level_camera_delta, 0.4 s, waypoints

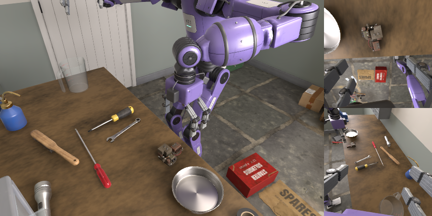R -313 211 939, 11 63 -76, -99 4 -11, 128. L 69 489 573, 0 100 0, -70 0 71, 128. Camera 612, 0 60 80, 100 0 0

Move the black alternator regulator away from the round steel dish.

R500500500 L500523500500499500460
